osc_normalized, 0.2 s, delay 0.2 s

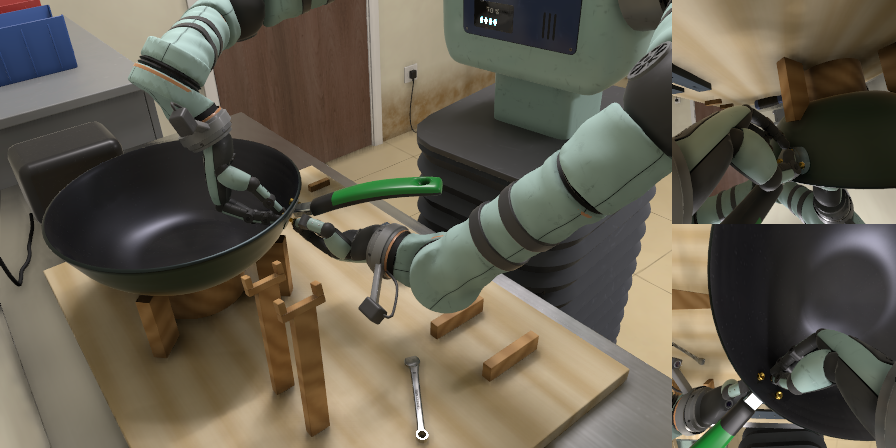R 498 -48 1006, -51 72 -47, 30 -36 -88, 0, tips 11 38 103, 18 44 105, 4 44 105. L 483 -34 994, 49 -73 48, 35 67 66, 0, tips 15 -29 91, 16 -46 92, 5 -38 53. Base. Camera 831 484 1397, -52 -65 -56, -75 66 -7

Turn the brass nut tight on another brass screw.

[0.000, 0.000, 0.000, 0.000, 0.000, 0.000, 1.00, 0.000, 0.000, 0.000, 0.000, 0.000, 0.000, 0.000, 0.000, 0.000, 0.003, 0.003, 0.003, -0.112, 0.211, -0.083, 0.88, -0.002, 0.014, 0.001, -0.004, -0.013, 0.000, 0.000, 0.000, 0.000, 0.000, 0.000, 0.000]
